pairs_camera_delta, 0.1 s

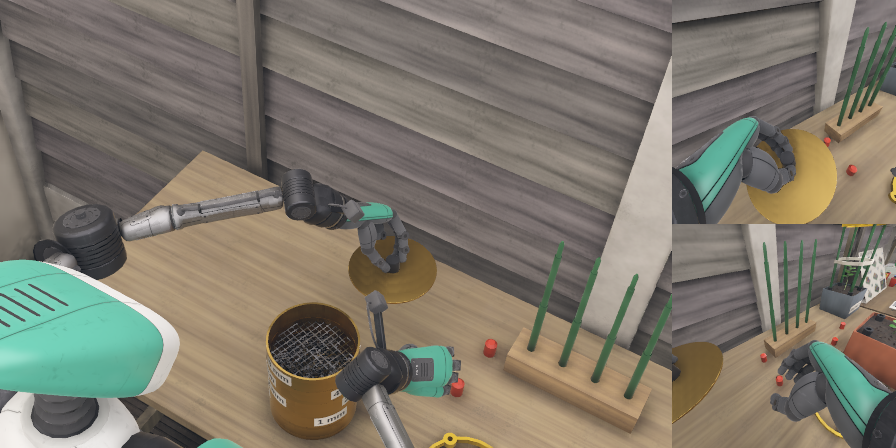R 140 211 1544, -1 8 100, 100 1 1, 30, tips 15 24 124, 21 69 125, 3 69 125, -13 70 122, -27 72 110. L 93 60 1629, 35 83 44, -71 54 -45, 17, tips 15 -31 124, 24 -63 125, 6 -63 125, -10 -43 56, -22 -42 51. Camera 1457, 2 -67 -74

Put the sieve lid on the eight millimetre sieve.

R: position x=+0 y=+0 z=+0 thumb thumb_x=+0 thumb_y=+0 thumb_z=+0 index index_x=+0 index_y=-1 index_z=+0 middle middle_x=+0 middle_y=+0 middle_z=+0 ring ring_x=+0 ring_y=+0 ring_z=+0 little little_x=+0 little_y=+0 little_z=+0 | L: position x=-20 y=-13 z=-48 rotation rx=-0.2 ry=+0.1 rz=+0.2 grip=-15 thumb thumb_x=+1 thumb_y=-12 thumb_z=-3 index index_x=-1 index_y=+6 index_z=-2 middle middle_x=+0 middle_y=+6 middle_z=-2 ring ring_x=+0 ring_y=+0 ring_z=+0 little little_x=+1 little_y=+1 little_z=+0
